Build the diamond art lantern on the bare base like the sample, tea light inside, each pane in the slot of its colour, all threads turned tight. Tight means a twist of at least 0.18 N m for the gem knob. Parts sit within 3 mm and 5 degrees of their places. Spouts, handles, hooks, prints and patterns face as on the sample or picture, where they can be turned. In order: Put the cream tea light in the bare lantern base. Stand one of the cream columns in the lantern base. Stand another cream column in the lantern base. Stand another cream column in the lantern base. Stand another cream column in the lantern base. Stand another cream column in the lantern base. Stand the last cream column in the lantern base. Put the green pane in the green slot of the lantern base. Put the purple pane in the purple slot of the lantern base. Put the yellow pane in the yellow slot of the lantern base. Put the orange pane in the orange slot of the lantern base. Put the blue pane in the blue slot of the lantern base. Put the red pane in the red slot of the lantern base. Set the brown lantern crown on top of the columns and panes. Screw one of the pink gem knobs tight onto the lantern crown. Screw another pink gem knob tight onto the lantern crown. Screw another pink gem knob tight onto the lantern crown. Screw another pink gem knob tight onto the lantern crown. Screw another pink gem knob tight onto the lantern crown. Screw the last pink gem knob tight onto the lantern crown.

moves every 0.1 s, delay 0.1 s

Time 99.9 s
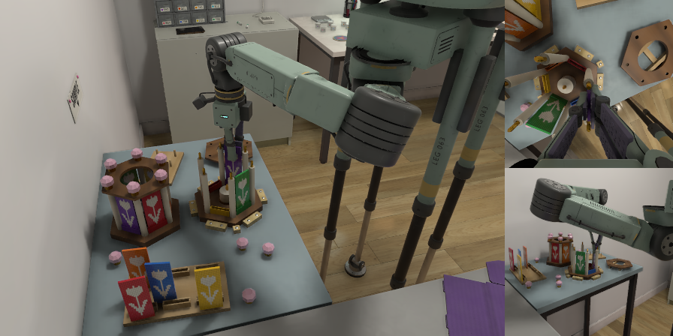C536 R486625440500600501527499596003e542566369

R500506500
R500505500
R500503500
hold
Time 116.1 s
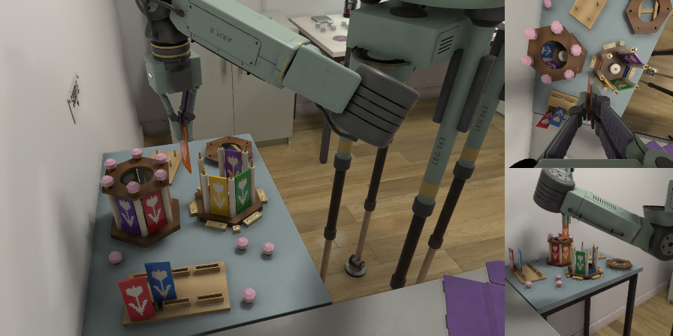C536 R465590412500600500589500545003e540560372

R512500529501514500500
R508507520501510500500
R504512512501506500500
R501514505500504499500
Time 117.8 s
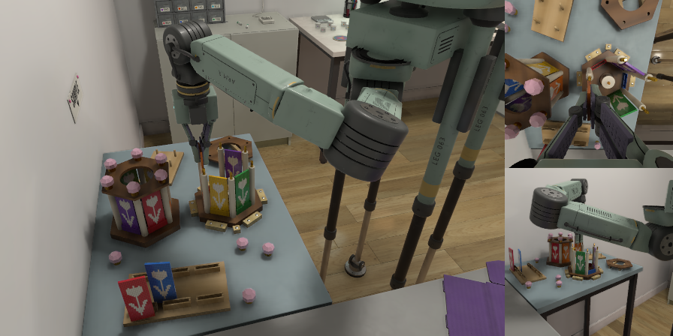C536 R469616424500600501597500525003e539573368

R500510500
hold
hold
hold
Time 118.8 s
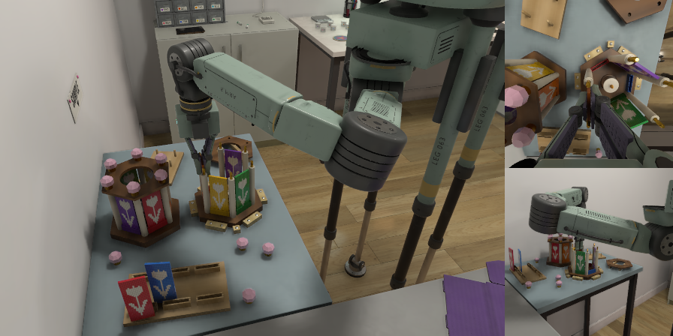C536 R470623424500600500597500524003e539576367

R500506500
R500506500
R500506500
R500506500
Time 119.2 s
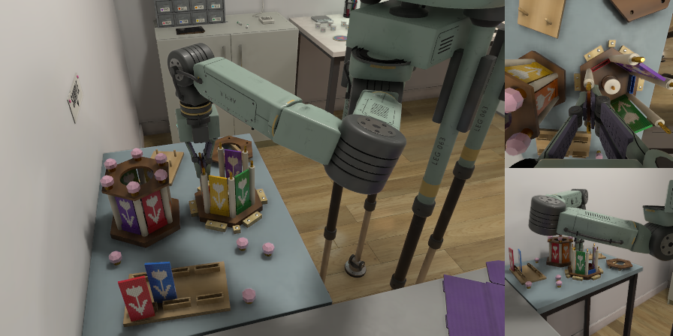C536 R470625424500600500597500524003e539577367

R500505500
R500503500
hold
hold
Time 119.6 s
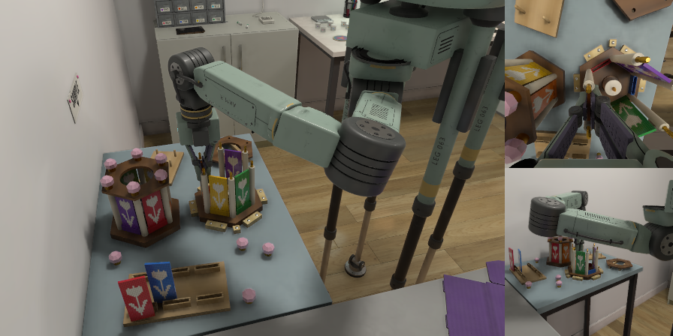C536 R470627424500600500597500524003e539578367

R500500500500500500510
R500500500500500500507
hold
hold
R500498500
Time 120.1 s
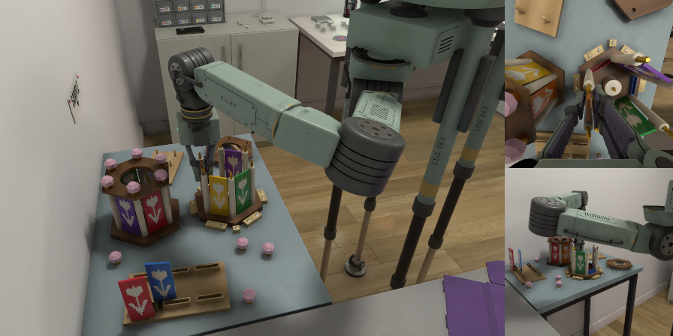C536 R470627424500600500597500524013e539578367

R500491500
R500480500
R500467500
R499459496500498500500
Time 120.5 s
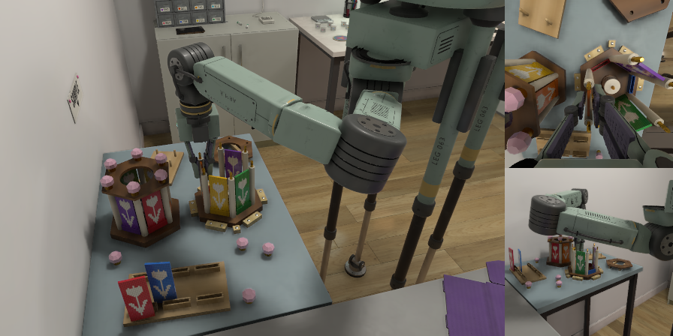C536 R470623424500600500597500524013e539576367

R497462485500492500500
R495470471500484500505
R492480455500475499500
R490489444500469500500
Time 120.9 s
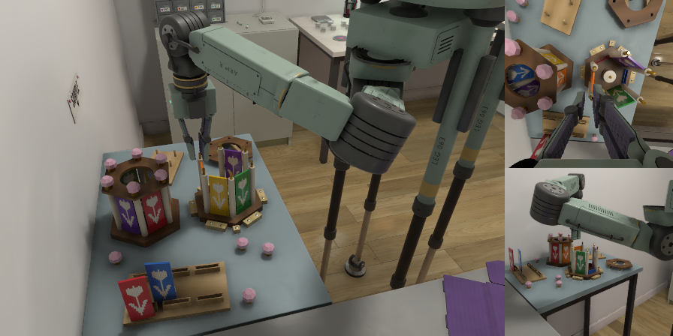C536 R468608418499600500594501535014e542568369

R489495438500464500500
R489499438500462500500
R488502438499460500500
R488504438499460500500
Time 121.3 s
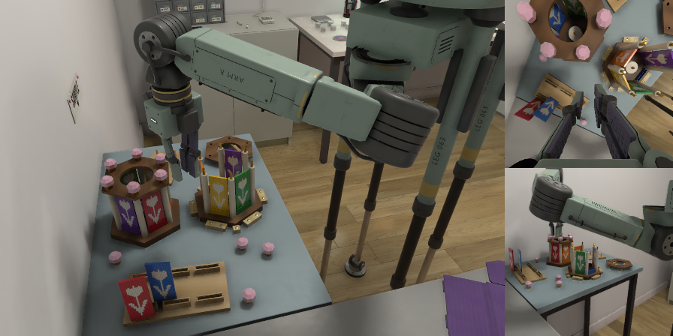C536 R464605394500600501566499575018e548566368

R489507442499464500500
R490509447499469500500
R492512456499475501500
R493514464499481501500
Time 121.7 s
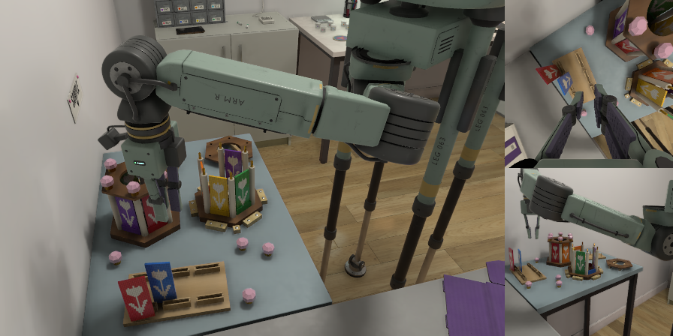C536 R460607369501600501520499598018e548565368

R495516474499486500500
R495518481499490500500
R497517490499494500500
R499514496499497500500
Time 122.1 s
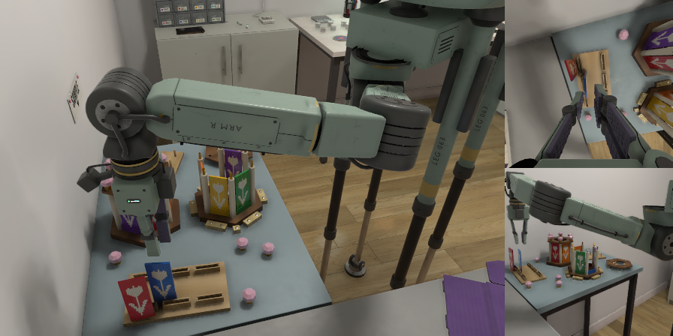C536 R458613357500600500497500600018e546568367

R500508499
R500503500500499501500
hold
R500500500500500500500
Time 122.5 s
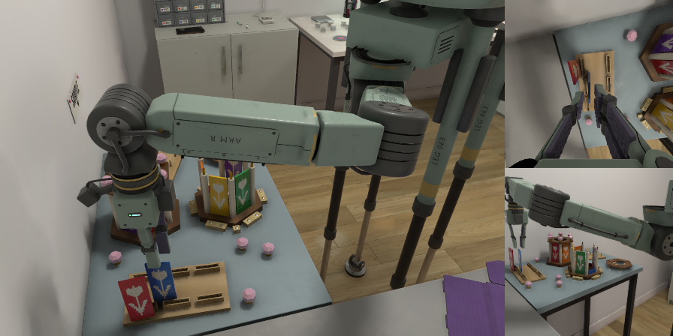C536 R458617356500600500494500600018e546570367

hold
hold
hold
R500505500
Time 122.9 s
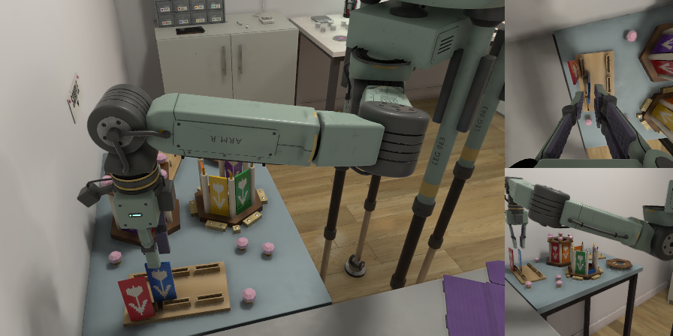C536 R458617356500600500494500600018e546570367

R500512500
R500520500
R500524500500499500500
R500521500
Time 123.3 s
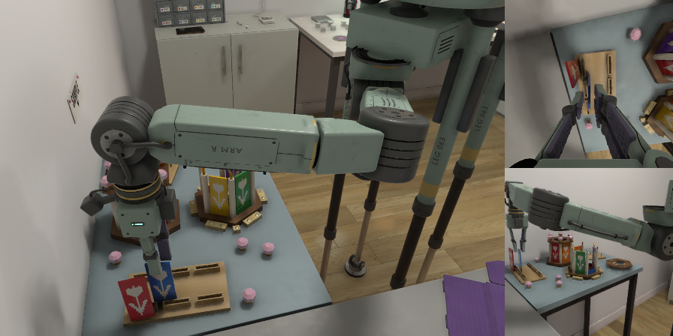C536 R458622356500600500494500600018e547572366

R500515500
R500509500
R500506500500500500482
hold
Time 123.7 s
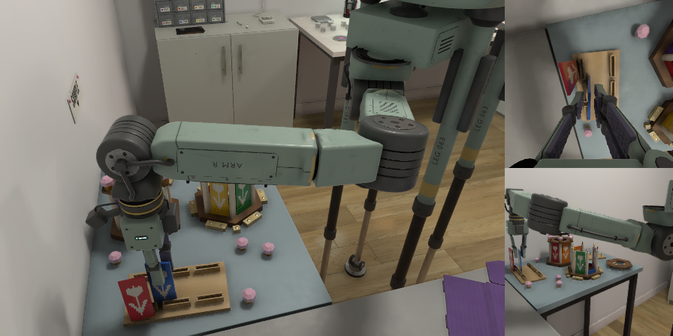C536 R458628356500600500493500600018e547575365

hold
hold
hold
hold
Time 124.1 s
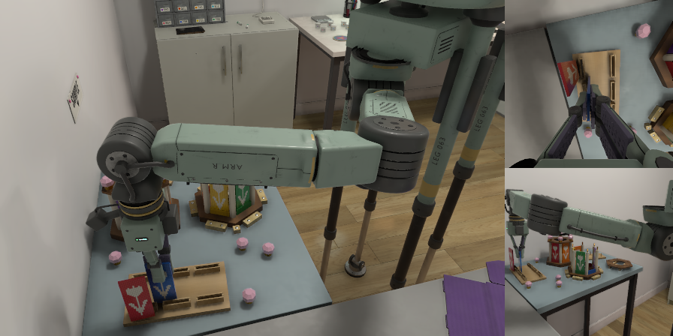C536 R458629356500600500493500600004e547575365

hold
hold
hold
hold
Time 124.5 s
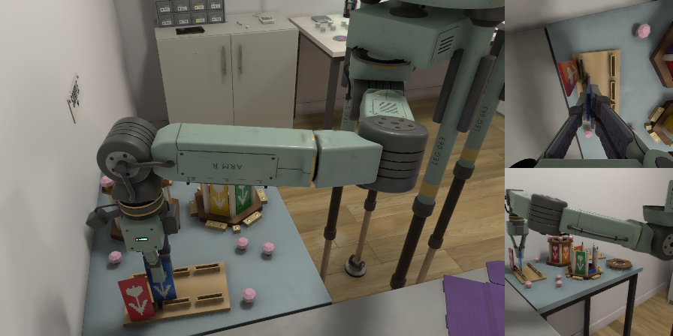C536 R458629356500600500493500600003e547575365

R500491500
R501481502500502500500e500496501
R506468513500507500500e506489502
R514461525500514500500
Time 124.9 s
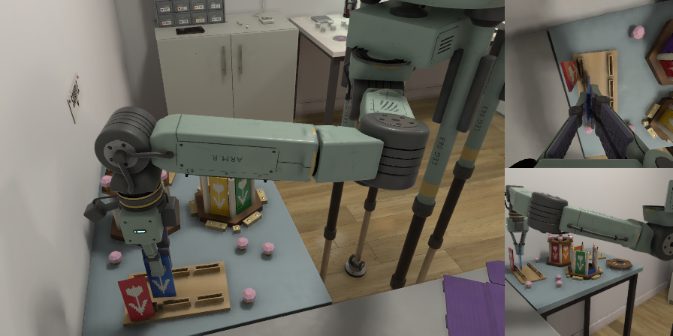C536 R458624357500600500495500600003e547574365

R521460538500520500500
R525463548501525500500
R528469553501529499500
R529472554501532499500
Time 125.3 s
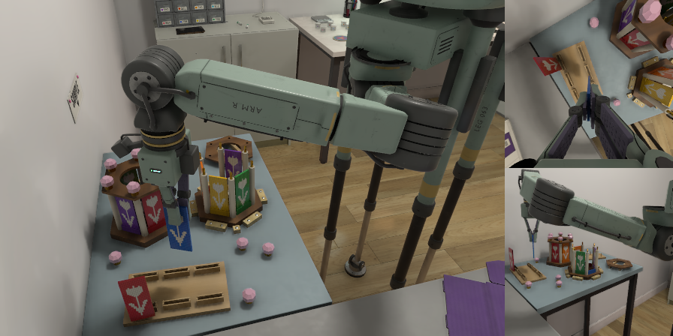C536 R466608373499600499525501597003e554567366

R529474555501534499500
R529475557501535499500
R530476557500535499500
R530477557500534499500
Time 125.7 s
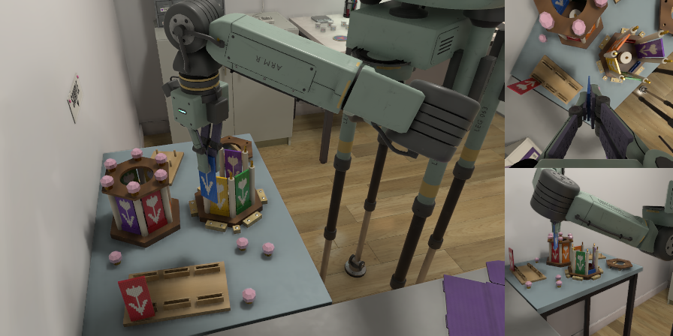C536 R478597396499600499567501574003e560563367

R529480555501531499500
R528483554501528499500
R524489547501522499500
R520495539501516499500
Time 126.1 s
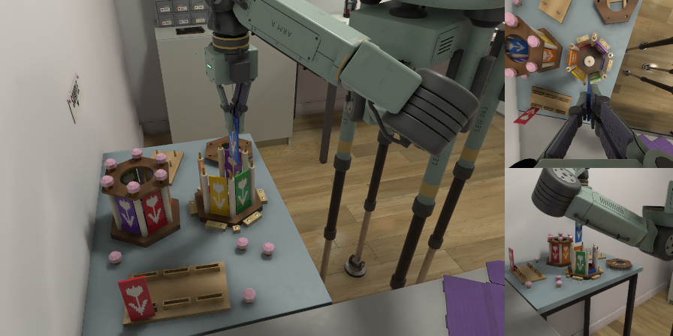C536 R490589418499600499591502540003e559560368

R515503529501511499500
R511508521501508500500
R506512512501505500500
R502514506
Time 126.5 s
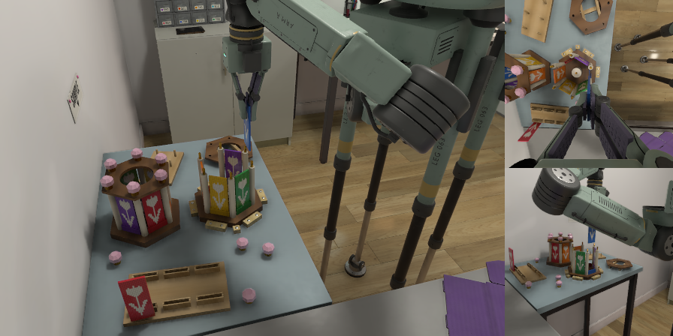C536 R496591429499600500596501526003e555560368

R500510502500501499500
R500504501
hold
hold
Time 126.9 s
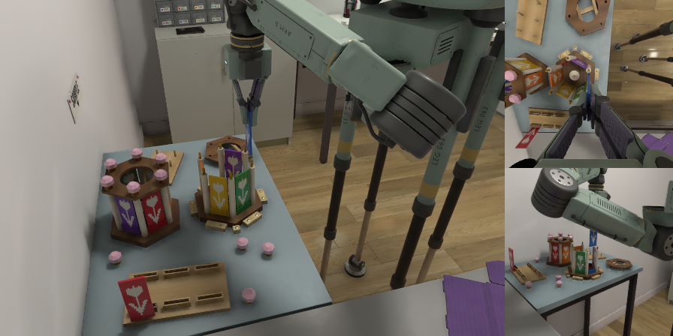C536 R496594430500600500597500525003e555561368

hold
R500508500
R499519500
R499534500
R500543499
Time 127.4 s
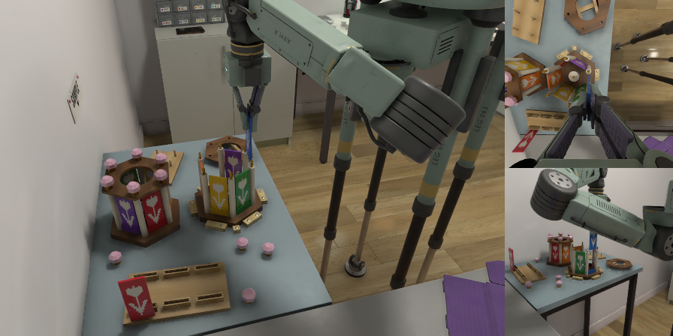C536 R496599430500600500597500525003e555563367

R500547500
R500545500
R500534500
R500522500
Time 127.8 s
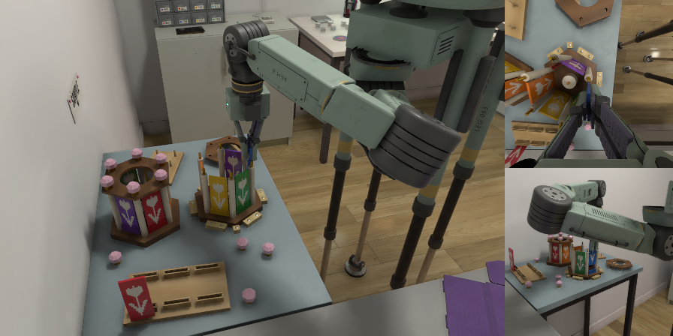C536 R496618430500600500597500525003e555572364

R500510500
hold
hold
hold
hold
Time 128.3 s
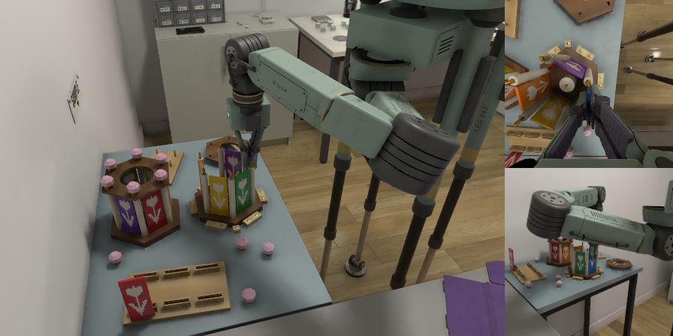C536 R496622430500600500597500525003e555575364

R500500501
R500501501500501500500
R500503500
R500505500
R500506500
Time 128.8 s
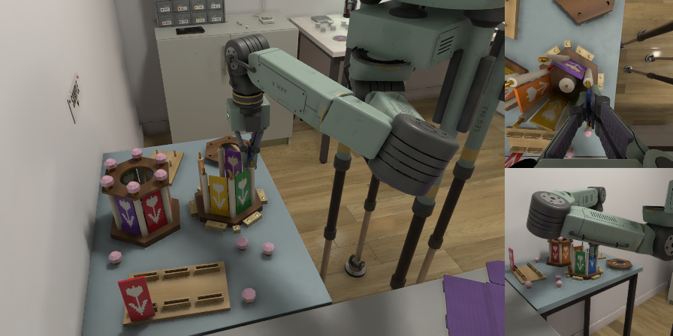C536 R496623430500600500597500524003e555575364

R500506500
R500506500
R500506500
R500506500
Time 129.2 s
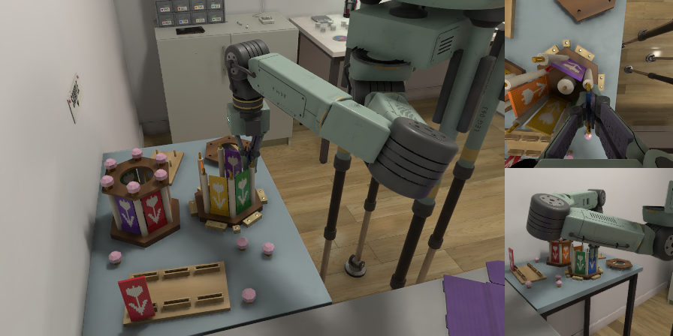C536 R496625430500600500597500524003e555576363

R500505500
hold
hold
hold
R500500500500500500510
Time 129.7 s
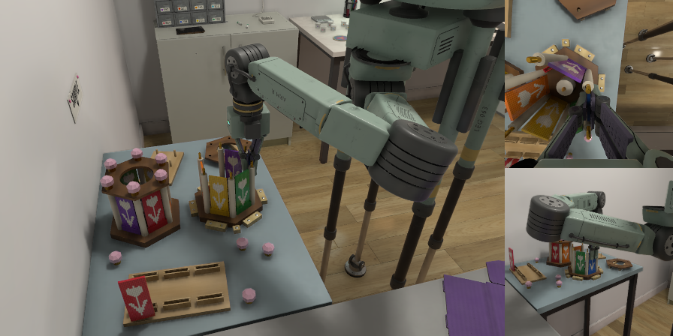C536 R496627430500600500597500524003e555577363

R500500500500500500507
hold
hold
R500498500
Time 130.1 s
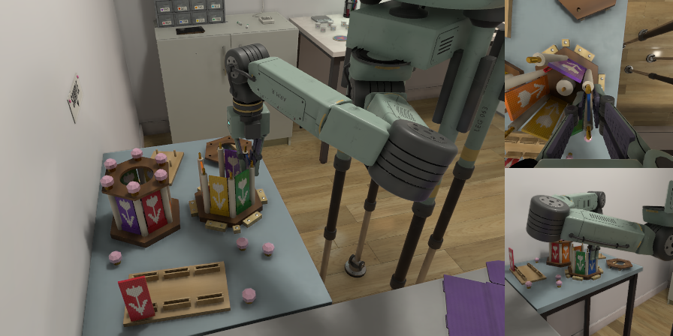C536 R496627430500600500597500524013e555577363

R500491500
R500481500
R499467500
R498459498500498500500
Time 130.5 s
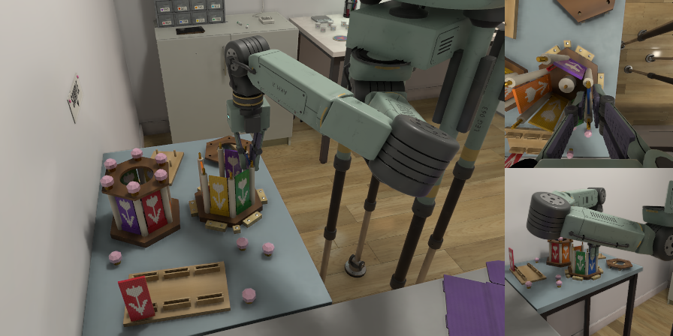C536 R496622430500600500597501524013e555575363

R493461488500494500500
R486469476500488500505
R477479461500482499500
R472487450500476499500
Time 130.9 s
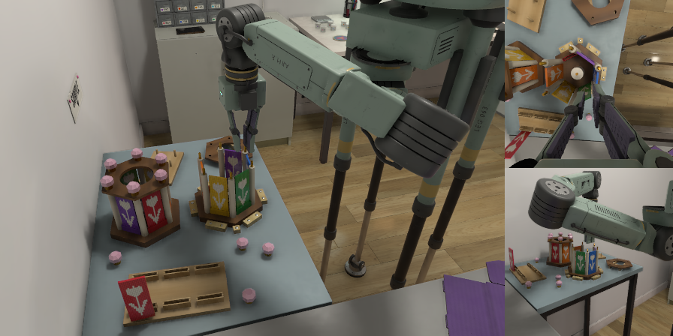C536 R491607424499600500594501535015e557568365

R469494446500472500500
R469498445500469501500
R468500444499467501500
R468502444499465500500
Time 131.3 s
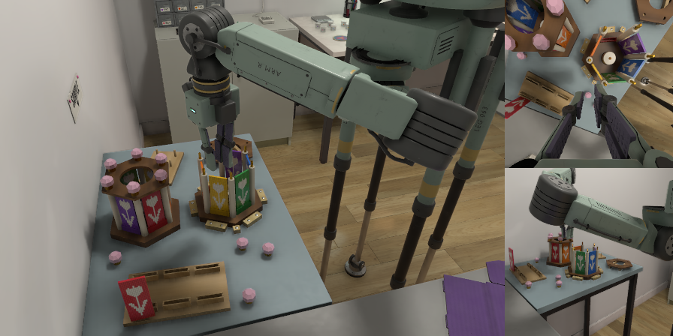C536 R479604401500600501572499569018e559566366

R468502445499465500500
R468503445499465501500
R468504444499465501500
R468505445499467501500
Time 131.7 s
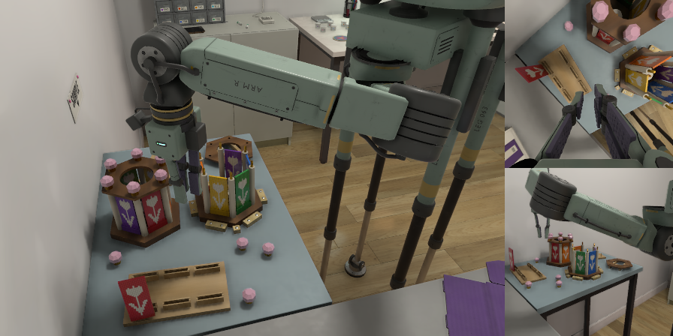C536 R466605378500600501530499595018e554564367

R470507449499471500500
R472509452498474500500
R477512460498480500500
R480514467498485501500
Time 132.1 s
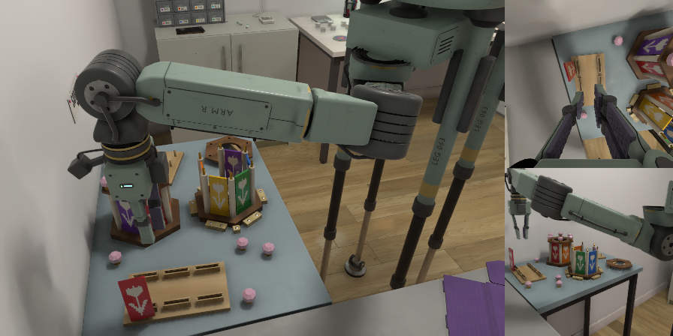C536 R455608358501600501491499600018e543564369

R485517475499489501500
R489518483499492501500
R494518490499495500500
R496514496499497500500
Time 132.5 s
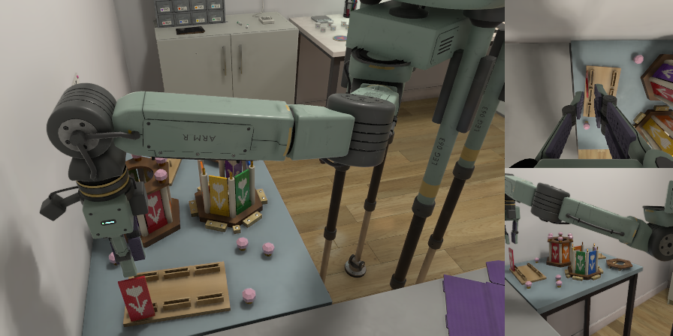C536 R449614349500600501476499597018e536568371

R499508499
R500503500
hold
hold
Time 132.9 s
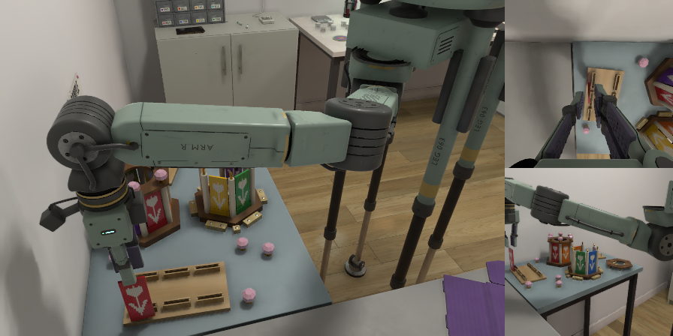C536 R449617348500600500474500597018e535570370

hold
R500506500500499501500
R500512500
R500519500
R500522500
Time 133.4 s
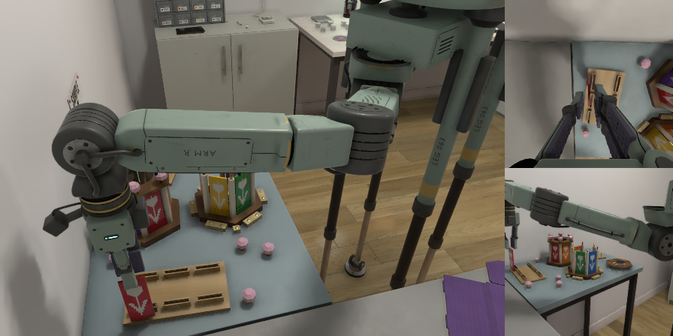C536 R449620348500600500473500596018e536571370

R500521500
R501515499
R500508500
R500505500500500500482
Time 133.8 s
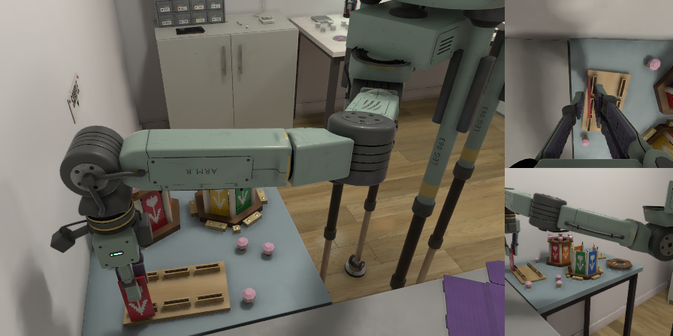C536 R449628348500600500473500596018e537575368

hold
hold
R500500500
hold
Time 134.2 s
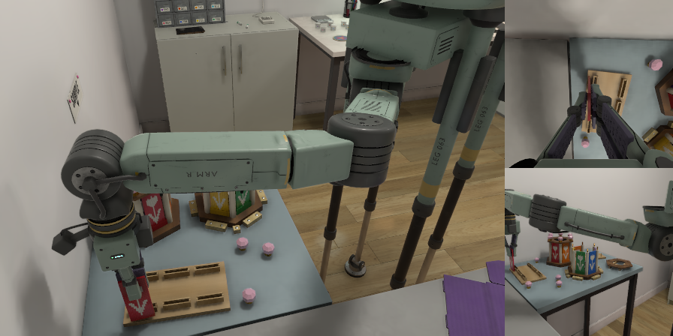C536 R449629348500600500473500596004e537575368

hold
hold
hold
hold
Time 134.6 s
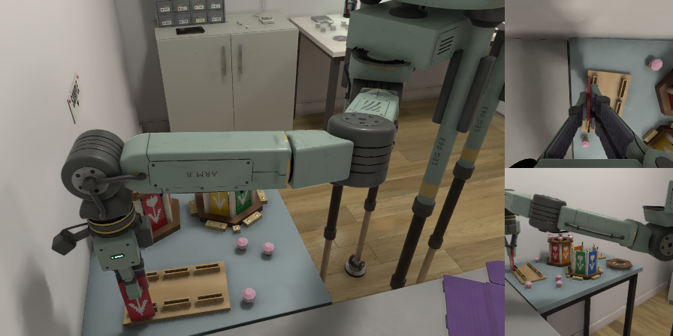C536 R449629348500600500473500596003e537575368

hold
R500492500
R501483502500499500500
R503470512500498500500
R507463525500496500500
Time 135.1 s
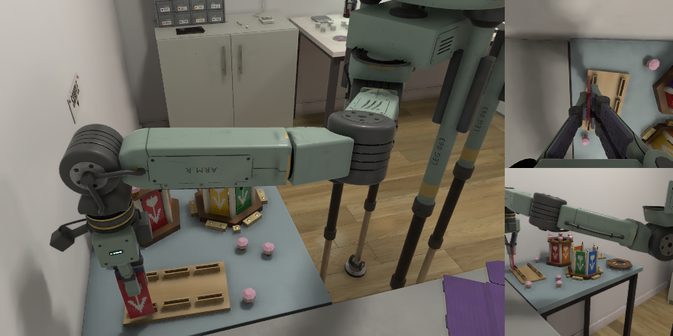C536 R449626348500600500473500596003e537574369

R511460540500494500500
R514466549500492500500
R515471554501491499500e514482502
R516474557501490499500
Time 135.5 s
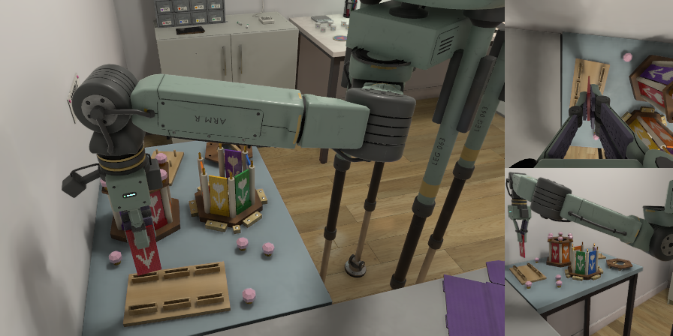C536 R453611363499600499465501594003e542564370

R516477558501490499500
R517478560501489499500
R516479559501489499500e503485506
R516479561501488500500e498493504
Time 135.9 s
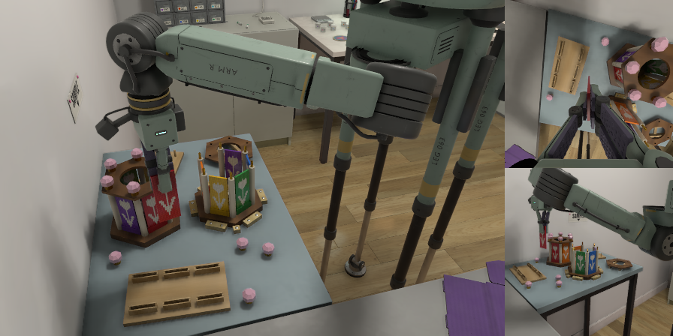C536 R459601386500600499452501588003e547556372

R516479560501489500500e495491506
R516480559501490499500e491492507
R515483557501491499500e486495507
R514487554501492499500e486494508
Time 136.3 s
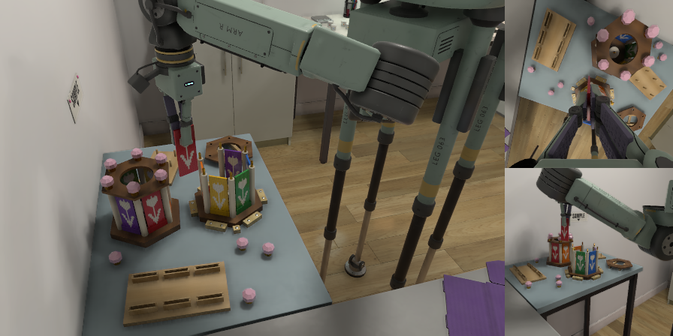C536 R466592411499600499439500579003e546552374

R512492546501494500500e483500506
R510497539501495500500e483504504
R508505529501496499500e488504503
R505510520
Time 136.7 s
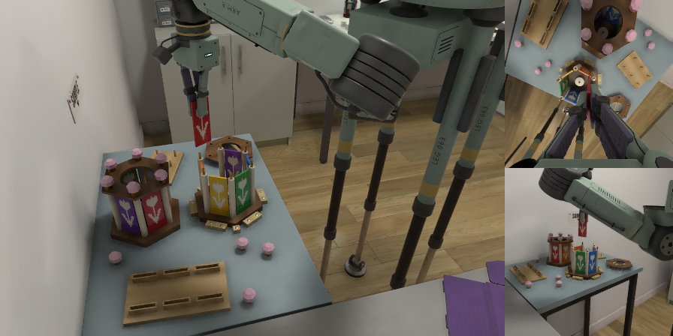C536 R471588431499600499432500573003e539552377

R503513512501499500500
R501513505
R500510501
hold
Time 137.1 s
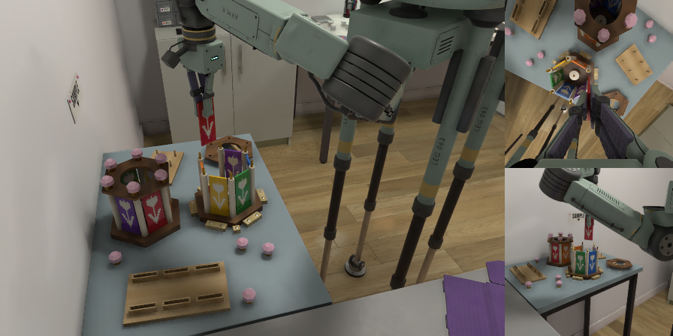C536 R473593436500600500430500572003e538552377

hold
hold
hold
R501508500
R502518500499499500500
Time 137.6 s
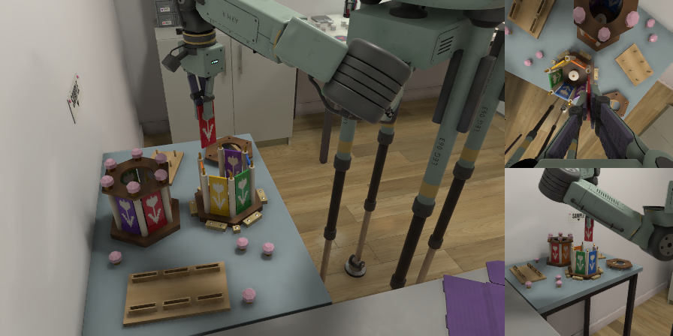C536 R473594436500600500430500572003e538553377

R501533499
R500544499
R500548500e497522490
R500546500
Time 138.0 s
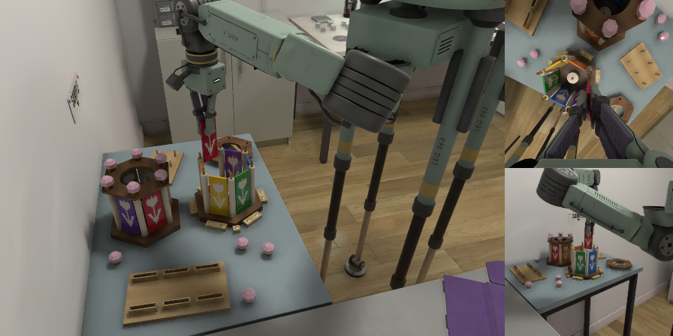C536 R473606436500600499430501571003e538557375

R500534500
R500522500
R500510500
R500503500
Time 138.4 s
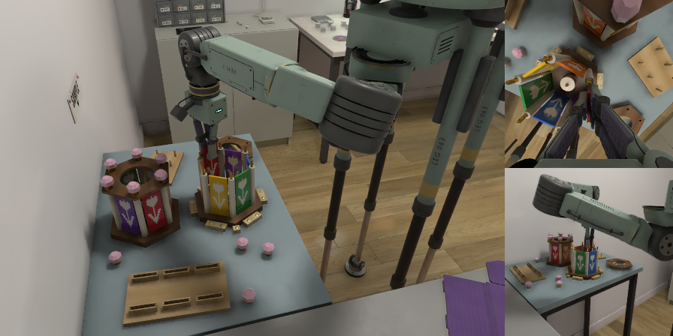C536 R473621436500600499430501571003e536564372

hold
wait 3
R500501500500501500500
R500502500
R500504500
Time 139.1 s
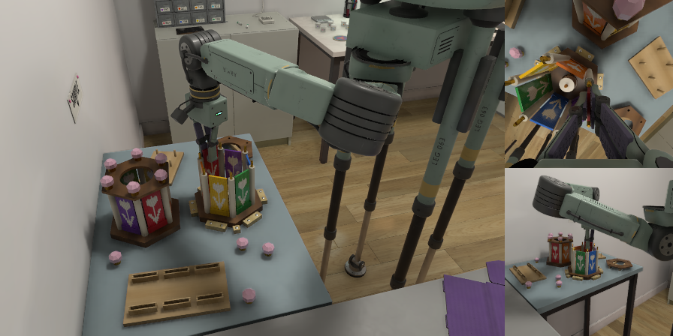C536 R473622436500600499430500571003e536564372

R500506500
R501506500
R500506500
R500506500
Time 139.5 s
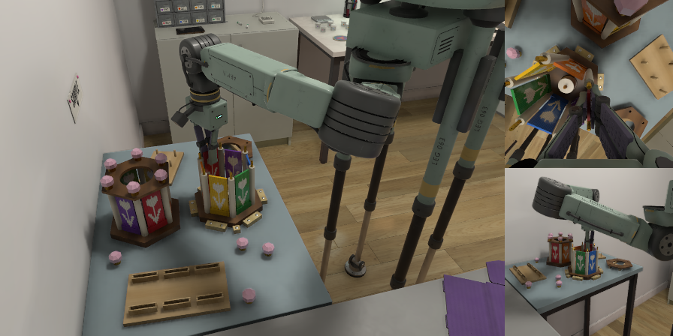C536 R473624436500600499430500572003e536565372

R500506500
R500505500
R500503500
hold
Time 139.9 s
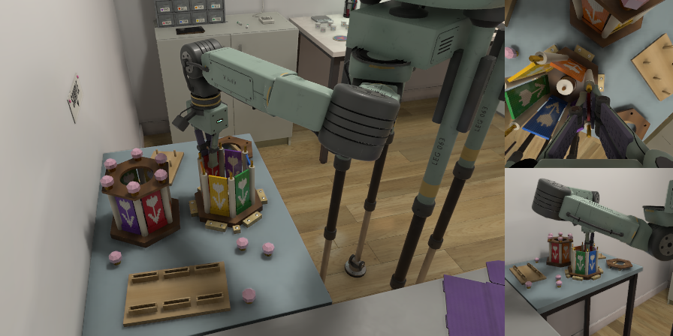C536 R473627436500600499430500572003e536566371

hold
R500500500500500500510
R500500500500500500507
hold
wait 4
